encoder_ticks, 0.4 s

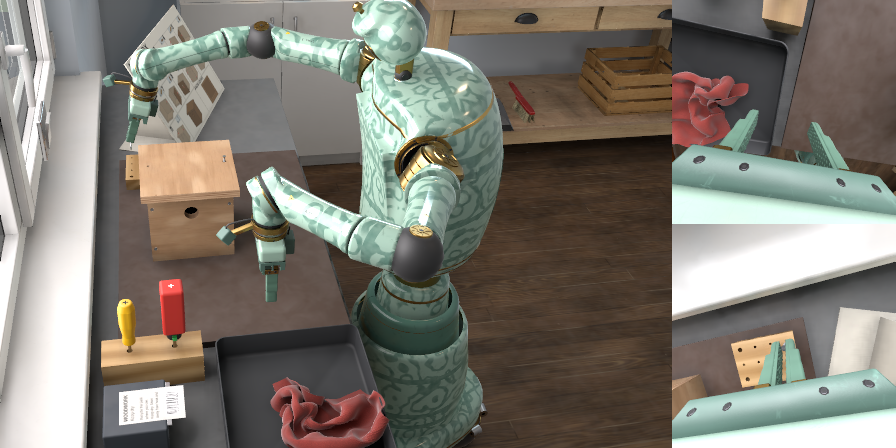R joints 104 36 -105 53 117 -76 37, 702 -354 114, 30 1 -95, 2 -100 -1, 7. L joints 127 72 -111 121 134 -109 82, 419 340 186, 0 0 -100, -1 -100 0, 70. Torso joints 266. Base. Camera 558 1526 1215, -17 -78 -59, -98 17 6
3229,2461,858,2645,3377,1185,2464,7,3498,2870,787,3420,3576,804,2978,70,266,0,0,2048

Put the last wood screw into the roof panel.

3361,2442,839,2701,3469,1052,2570,0,3496,2869,787,3419,3574,806,2976,70,266,0,0,2048
